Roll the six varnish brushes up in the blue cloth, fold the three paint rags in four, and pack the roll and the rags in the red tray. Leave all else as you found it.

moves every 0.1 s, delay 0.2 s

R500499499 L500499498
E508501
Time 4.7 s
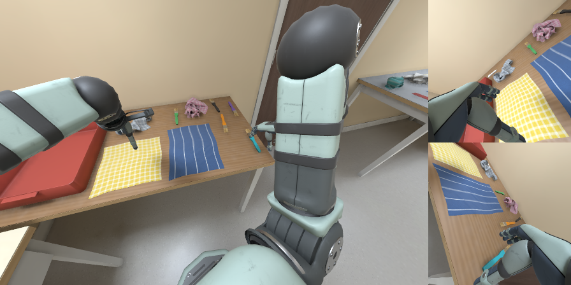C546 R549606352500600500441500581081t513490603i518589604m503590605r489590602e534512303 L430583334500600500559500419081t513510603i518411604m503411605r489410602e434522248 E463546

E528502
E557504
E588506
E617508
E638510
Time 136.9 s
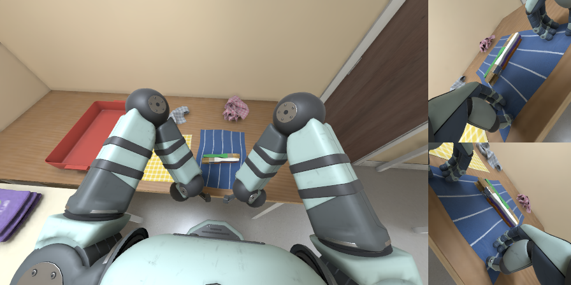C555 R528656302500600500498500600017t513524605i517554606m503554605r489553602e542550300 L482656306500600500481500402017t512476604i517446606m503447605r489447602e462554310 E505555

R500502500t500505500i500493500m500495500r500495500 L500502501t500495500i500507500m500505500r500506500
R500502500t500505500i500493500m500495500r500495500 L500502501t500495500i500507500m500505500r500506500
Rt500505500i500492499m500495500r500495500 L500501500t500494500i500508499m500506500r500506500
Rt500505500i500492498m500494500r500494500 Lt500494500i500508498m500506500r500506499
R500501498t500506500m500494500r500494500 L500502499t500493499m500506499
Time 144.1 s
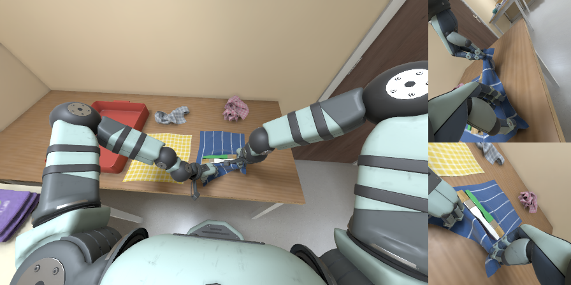C555 R528638315501596474498526596000t512536605i518539604m506542606r489539602e569531290 L495654308500600500417500445038t512486605i518435606m504435606r489435602e419561307 E505555

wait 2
L500500499
L500502499
L500503499
L500503499
L500503499
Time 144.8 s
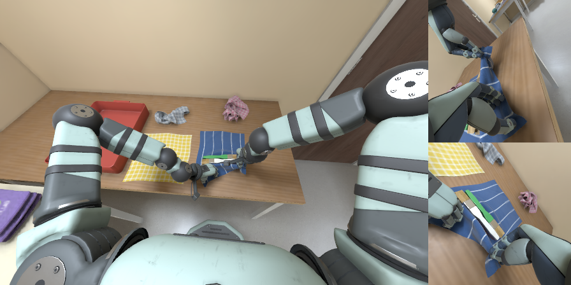C555 R528638315501596474498526596000t512536605i518539604m506542606r489539602e569531290 L495656308500600499417500445038t512486605i518435606m504435606r489435602e419563307 E505555

Li499500500
Lt500500499
Li499500499
hold
Lm499499500
hold
Lt501499500
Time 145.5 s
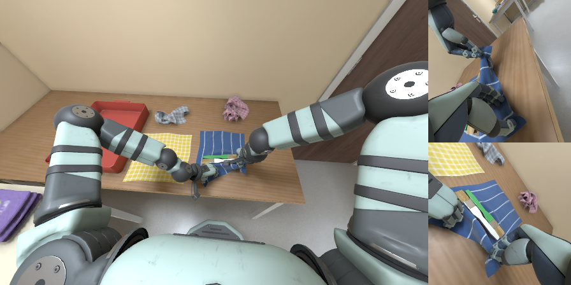C555 R528638316501596474498526596000t512536605i518539604m506542606r489539602e569531291 L495656308500600500417500445038t512487604i517435605m503436605r489435602e419563307 E505555

Lr500501500
L500502499t500496501i501503501m500503501r500504500
L501503500i501504501m500504501r500505500
L501503500t500495500m500504500r500505500
L501503500t500495500i500505500m500505500r500505500
L502503500t500494500i500506500m500505500r500505500
L502503500t500495500i500506500m500505500r500505500
L501502500t500495500i500506500m500505500r500505500
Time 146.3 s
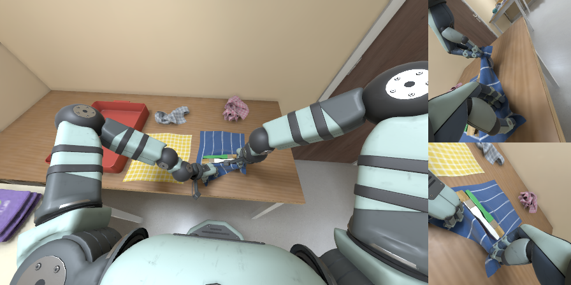C555 R528638316501597474498526596000t512536605i518539604m506542606r489539602e569531291 L496656308500600500417500445031t512483605i518439605m503440605r490441602e420563308 E505555

L501503500t500494500i500506500m500505500r500505500
L501503500t500494500i500506500m500505500r500505500
L501503500t500494500i500506500m500505500r500505500
L502503500t501493500i500506500m500505500r500506500
L502503500t501493500i500506500m500505500r500506500
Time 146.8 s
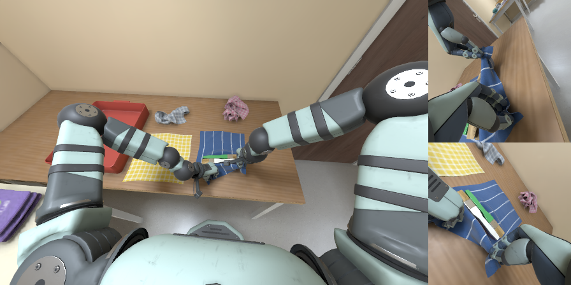C555 R528638316501596474498526596000t512536605i518539604m506542606r489539602e569531291 L497656309500600500417500445017t512478605i518448606m503448605r490449602e421563308 E505555

L501502500t501493500i500507500m500506500r500506500
L501503500t500492499i500507499m500506500r500506500
L502502500t500491499i500507498m500506500r500506500
L503502500t500491499m500506499
Li499502499m501502499
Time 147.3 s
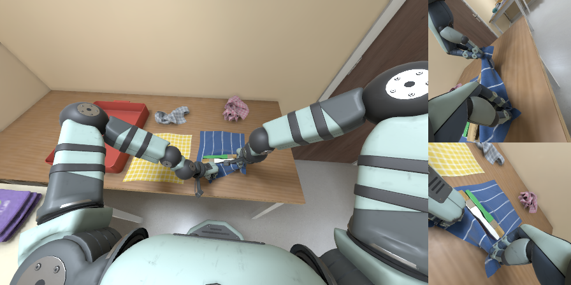C555 R528638316501596474498526596000t512536605i518539604m506542606r489539602e569531291 L498656310500600499417500445002t512471606i518457606m503456606r489457603e422562309 E505555

L501503500t502480492i498510496m501505497
Lt504468484i497517492m501509495
L500502500t506462478i497522488m501512494
Lm500512493
hold
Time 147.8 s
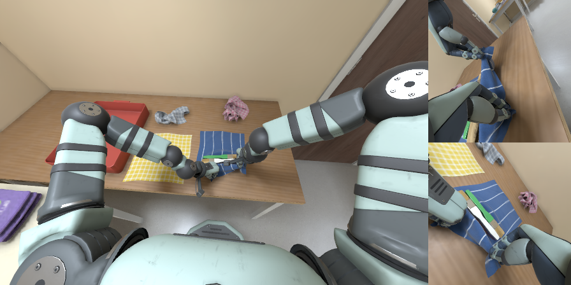C555 R528638316501597474498526596000t512536605i518539604m506542606r489539602e569531291 L498656310500600499417500445000t512469606i517459605m504459606r489461603e423562309 E505555

hold
hold
hold
R500499500 L498496496499502500500
R500499500499500500500 L496491494498504500500
R500498501 L496487495498505500500m501510494
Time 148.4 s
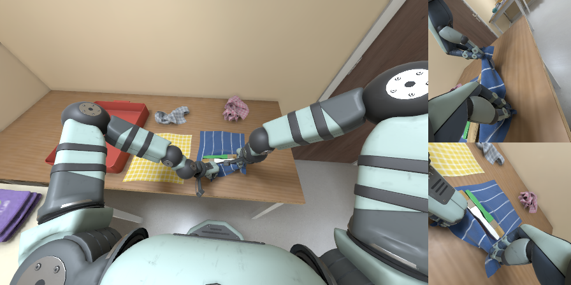C555 R528638316501596474498526596000t512536605i518539604m506542606r489539602e569531291 L498656310500600499417500445000t512468605i519458605m504461605r489462603e423562309 E505555

R500498501499500501500 L495486496498505500500
R501498501498500501500 L495486497497505500500
R501498502498500500500 L496486498497505500500
R500498503498500500500 L496486499496506500500
R500497504498500500500 L496487500496506500500i496522488
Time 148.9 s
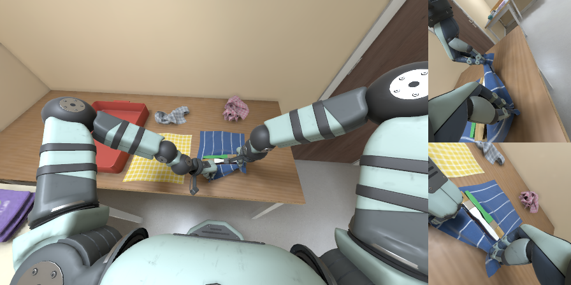C555 R528637316500596471498529596000t512536605i518539604m506542606r489539602e570531290 L496650308500600495412497452000t512468605i519458605m503462605r489462603e419556306 E505555

R500497504497500500500 L496486504495506500500
R500497505496500500500 L496486508493507499500
R500497506496500500500 L496486512492507499500
R499497507496500500500 L497487515493507500500
R499497508495500500500 L498490517493507500500
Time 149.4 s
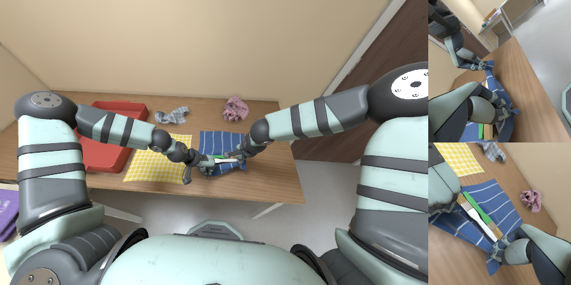C555 R528636319500594466498534594000t512536605i518539604m506542606r489539602e570531290 L493643310499599486407494463000t512468605i518458605m503462605r489462603e414550302 E505555

R500498509495500500500 L499493517492507499500
R501500510494500500500 L499496517491505499500
R501501511493500500500 L500498517491504499500
R500501513493500499500 L500499518491504499500
R500501513494500499500 L500499519491503500500
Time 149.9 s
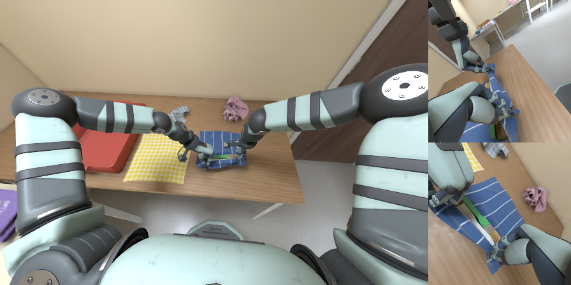C555 R528635324500590457498543590000t512536605i518539604m506542606r489539602e569533291 L492638319498596471403491476000t512468605i518458605m503462605r489462603e417549303 E505555

R501502512494500500500 L501499518491503500500
R501502512493500500500 L501500515491503500500
R501503511493500500500 L502501513492502500500
R501504511492500500500 L501503512493501500500
R502506510492500500500 L501505510494500500500
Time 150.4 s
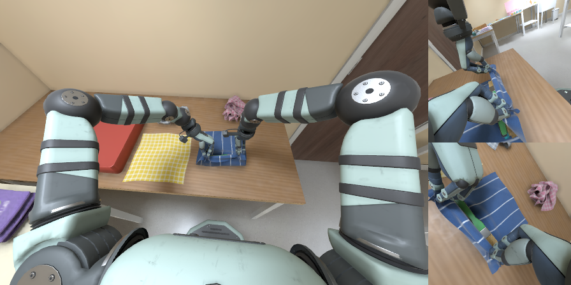C555 R528636331501584445498555584000t512536605i518539604m506542606r489539602e564537295 L492637329496589455402488484000t512467605i518458605m503462605r489462603e425553307 E505555

R501507509493500500500 L501506509494500501500
R501508509493500500500 L501507507494500501500
R501507507494499500500 L501506506495500501500
R500504504496499500500 L501503503
R500501500499500500500
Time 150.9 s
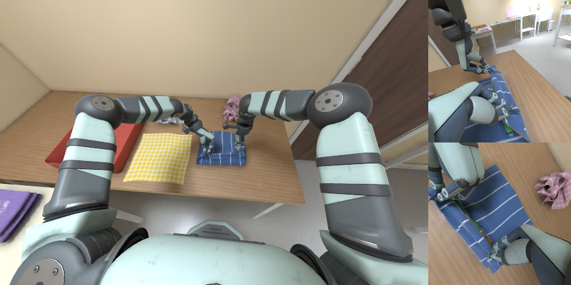C555 R528639336501575433498567575000t512536605i518539604m506542606r489539602e556545299 L493640334495582444402486487000t512467605i518458605m503462605r489462603e433559311 E505555

L500499498
hold
hold
hold
R500499497 L500500498 B501500500
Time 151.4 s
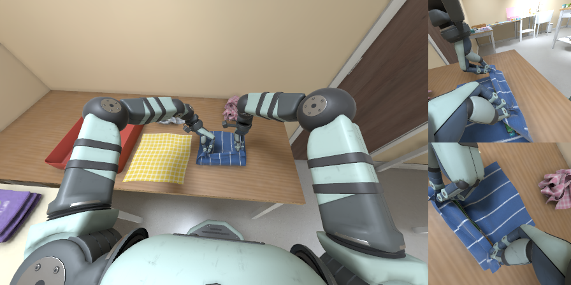C555 R528640338501572431498569572000t512536605i518539604m506542606r489539602e554547300 L493641335495581442402485487000t512467605i518458605m503462605r489462603e434561311 E505555

R500499495 L500500495 B504500500
R500499493 L499499492 B506500500
R500500491 L499499491 B508500500
R499500489 L499500489 B511500500
R499500487 L499499487 B513500500
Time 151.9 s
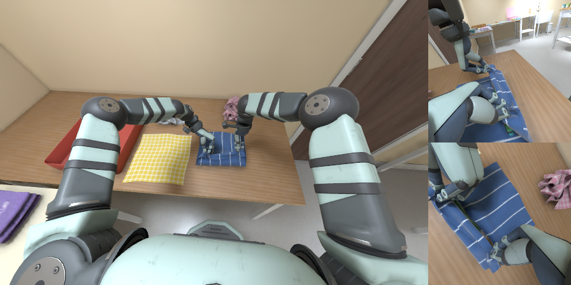C555 R528640336501572431498569572000t512536605i518539604m506542606r489539602e555547300 L492641334495581442402485487000t512467605i518458605m503462605r489462603e433560311 E505555

R499500486 L499499486 B513499500
R499499484 L499499485e490502498 B514499500
R499499483 L499499484e491503498 B515500500
R499499484 L499500484e493500498 B515500500
R498499485 L498500485 B514500501
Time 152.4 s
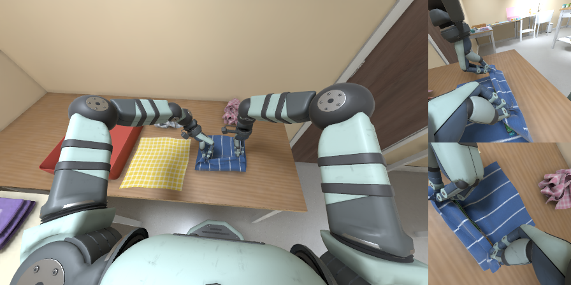C555 R527640329501572431498569572000t512536605i518539604m506542606r489539602e559544298 L492641327495581442402485487000t512467605i518458605m503462605r489462603e428559309 E505555

R499499486 L499499485 B514500501
R500500486 L499499486 B513500500
R499500488 L499499488 B511500500
R499499490e504503500 L499499490 B509500500
R499499492 L500499492 B507499500
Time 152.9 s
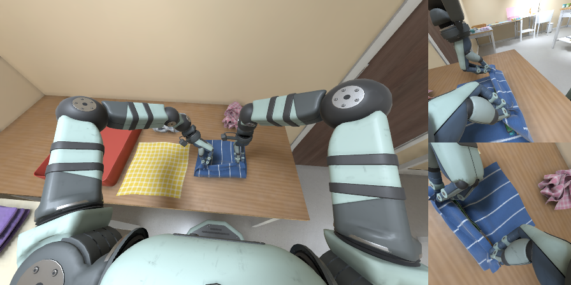C555 R527640322501572431498569572000t512536605i518539604m506542606r489539602e562541297 L491641319495581442402485487000t512467605i518458605m503462605r489462603e424558308 E505555

R501499494 L500499494 B504499500
R501499497
hold
hold
hold
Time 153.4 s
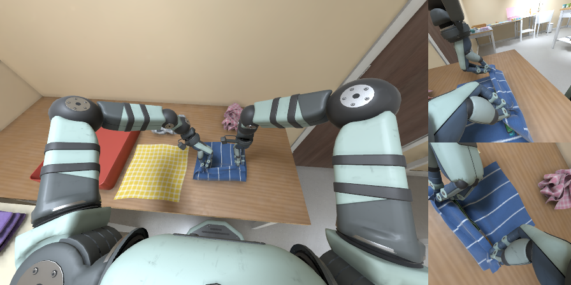C555 R526640318501572431498569572000t512536605i518539604m506542606r489539602e564541296 L490641316495581442402485487000t512467605i518458605m503462605r489462603e421557307 E505555

hold
hold
Le504496501
Le508491501
Le510489501
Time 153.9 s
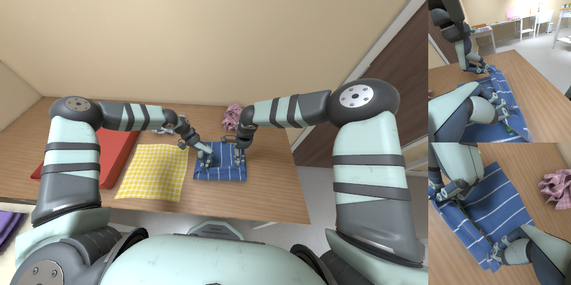C555 R526640319501572431498569572000t512536605i518539604m506542606r489539602e564541296 L490641316495581442402485487000t512467605i518458605m503462605r489462603e422557307 E505555

Le511490501
R500500500498500500500 L501500500498500500500
R500501501496500500500 L501501502495500500500e510503504
R501503502494500500500 L501502503493500501500
R501504502493500500500 L500503503492500501500
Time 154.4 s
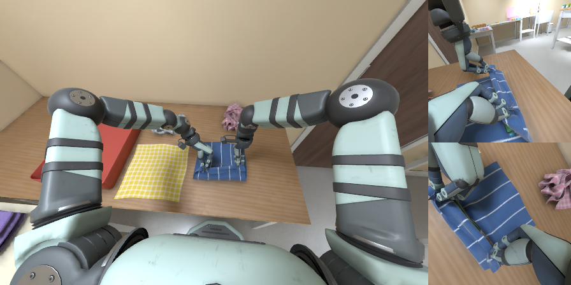C555 R526640319501572430498570572000t512536605i518539604m506542606r489539602e563541297 L490641316495581441402485487000t512467605i518458605m503462605r489462603e426553308 E505555

R501504502493500500500 L501503503492500500500
R501504502493500499500 L501504504492500500500
R501504502493500499500 L500504504491500501500
R500504502492500500500 L500504503490500501500
R501504502491500500500 L501504503490500501500
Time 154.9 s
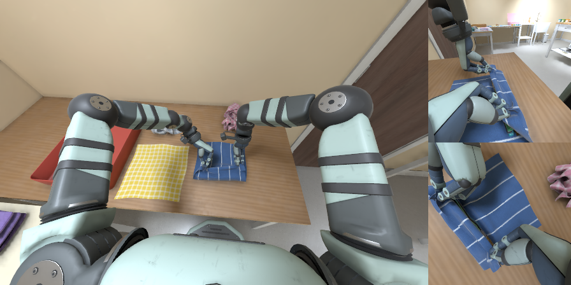C555 R527642320502562422498578562000t512536605i518539604m506542606r489539602e559546299 L491643318494571430402482490000t512467605i518458605m503462605r489462603e430558310 E505555

R501505503491500500500 L501505504490500501500
R501505503492500499500 L501505503490500501500
R501504502493500499500 L500505503491500501500
R500504501493500500500 L500505502491500501500
R500504501493500500500 L500505502491500501500
